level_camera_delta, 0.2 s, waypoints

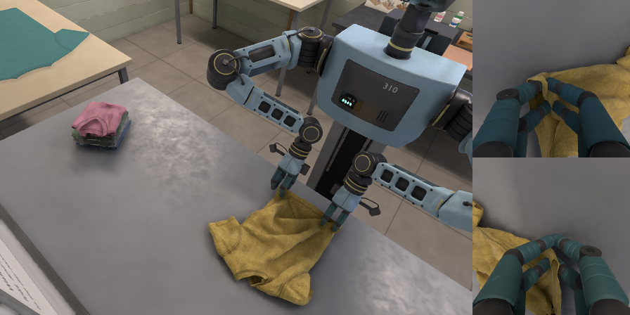R 204 759 557, -28 90 -34, 57 44 70, 0, tips 19 -1 129, 19 6 133, -19 5 133, -19 -7 131. L 348 760 437, -28 90 -34, -58 -44 -69, 0, tips 19 -2 128, 19 -11 133, -19 -4 131, -19 7 130. Base. Camera 787, 6 74 67, 100 -9 0

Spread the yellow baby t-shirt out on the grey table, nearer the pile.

R501497501507500493500t500517484i500463464m500463464r500533470 L501495502508499494500t500485486i500538466m500531469r500469473 B500500500
